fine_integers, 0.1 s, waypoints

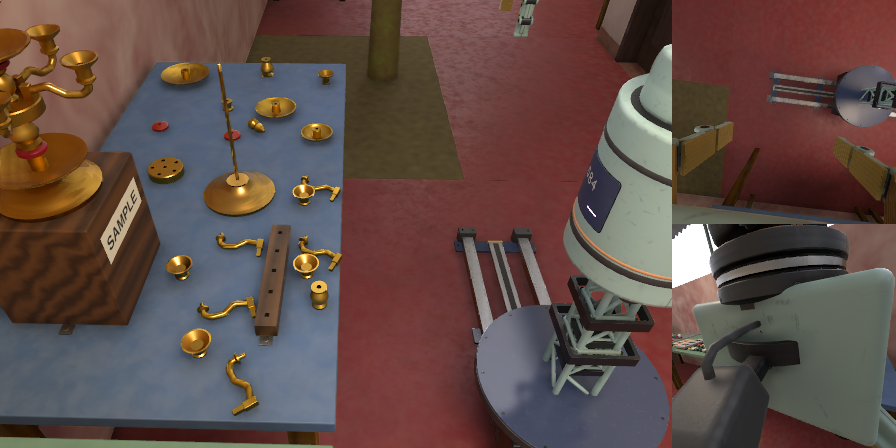R 174 -639 246, 0 0 -100, 0 100 0, 176. Base. Camera 598 789 784, 3 -74 -67, -100 -4 0
17375,-63898,24646,-8,31412,11,17592,0,0,0

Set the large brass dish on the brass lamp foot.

17271,-63898,24654,-2,31415,0,17598,89,-8893,-23
